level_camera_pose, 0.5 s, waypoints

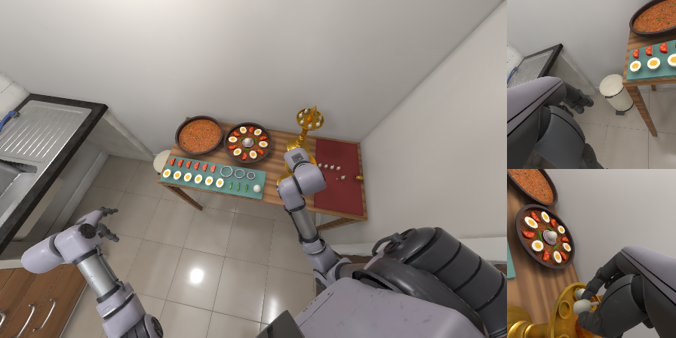R 165 622 310, 30 93 23, -39 -10 92, 5, tips 14 32 124, 21 58 126, 5 45 63, -12 42 56, -28 40 51. L -537 681 82, 7 100 -4, 47 -7 -88, 96, tips 15 12 123, 26 -105 124, 5 -106 125, -16 -106 122, -40 -102 103. Base. Camera 1744, 0 90 43, 100 0 0
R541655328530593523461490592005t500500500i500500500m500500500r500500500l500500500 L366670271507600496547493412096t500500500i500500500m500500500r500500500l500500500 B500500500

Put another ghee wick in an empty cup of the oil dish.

R541656327530593523460490591000t504512497i499488496r500501500l500500501
